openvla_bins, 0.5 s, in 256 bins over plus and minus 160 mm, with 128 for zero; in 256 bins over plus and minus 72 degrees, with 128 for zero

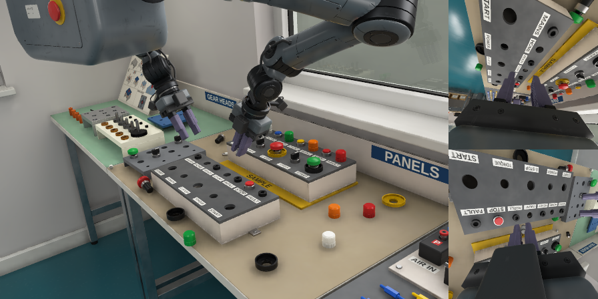R 40 -3 1157, -26 73 64, -67 -61 42, 11. L -100 -50 1291, 47 88 -2, 71 -37 60, 35. Base. Camera 601, -10 -92 -37

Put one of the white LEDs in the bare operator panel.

160 170 99 105 143 107 1 71 164 193 154 127 151 95 128 128 128
